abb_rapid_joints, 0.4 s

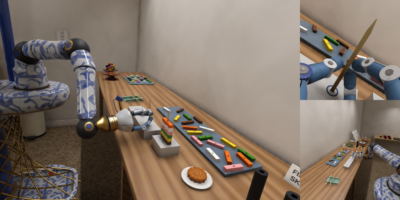R joints 43 77 -27 78 128 99 -55, 566 -398 90, 98 22 3, 22 -98 1, 12, tips 0 -19 147, 10 6 147, -10 6 146. Torso joints 527. Base. Camera 323 -1039 383, 34 89 -31, 94 -33 7
MoveAbsJ [42.8,77.4,-26.7,77.6,128.1,98.9,-54.7], vmax, fine, tool0;
g_MoveTo 12.3;
Set_thumb [0.0,-19.2,147.0];
Set_index [10.2,5.8,146.9];
Set_middle [-10.0,5.7,146.3];
Set_torso [527.1];
Set_base [0.0,0.0,0.0];

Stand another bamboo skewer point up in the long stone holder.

MoveAbsJ [45.0,70.0,-25.1,88.9,121.7,101.6,-59.1], vmax, fine, tool0;
g_MoveTo 12.0;
Set_thumb [0.0,-19.3,147.0];
Set_index [9.7,6.3,146.9];
Set_middle [-10.4,5.7,146.4];
